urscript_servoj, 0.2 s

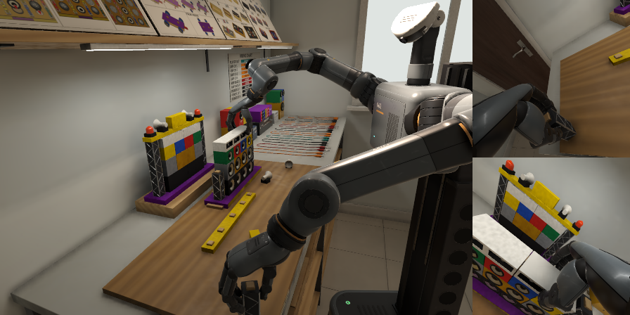R joints 110 68 -96 94 -99 70 -110, 617 -151 223, 1 1 -100, 95 -32 0, 45, tips 17 14 124, 26 75 125, 6 75 125, -15 75 121. L joints 97 105 -118 101 88 -30 25, 566 539 99, 0 0 -100, -99 -12 0, 27, tips 17 -24 124, 25 -68 125, 6 -67 125, -14 -66 121. Torso joints 630. Base. Camera 544 947 508, 8 -94 -34, -100 -6 -5
servoj([1.9128, 1.1802, -1.6806, 1.6414, -1.7273, 1.2219, -1.9134]) # right
rq_move(136) # right
set_thumb([0.017, 0.014, 0.124]) # right
set_index([0.026, 0.075, 0.125]) # right
set_middle([0.006, 0.075, 0.125]) # right
set_ring([-0.015, 0.075, 0.121]) # right
servoj([1.6858, 1.8261, -2.0586, 1.7576, 1.5445, -0.5321, 0.4356]) # left
rq_move(182) # left
set_thumb([0.017, -0.024, 0.124]) # left
set_index([0.025, -0.068, 0.125]) # left
set_middle([0.006, -0.067, 0.125]) # left
set_ring([-0.014, -0.066, 0.121]) # left
set_torso([0.630])
set_base([0.000, 0.000, 0.0000])

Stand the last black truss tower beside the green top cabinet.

rq_move(176) # right
set_thumb([0.018, 0.034, 0.121]) # right
set_index([0.025, 0.066, 0.123]) # right
set_middle([0.006, 0.069, 0.123]) # right
set_ring([-0.015, 0.073, 0.120]) # right
rq_move(220) # left
set_thumb([0.017, -0.029, 0.122]) # left
set_index([0.026, -0.068, 0.125]) # left
set_middle([0.006, -0.066, 0.124]) # left
set_ring([-0.014, -0.063, 0.121]) # left
set_base([0.000, 0.000, -0.0003])
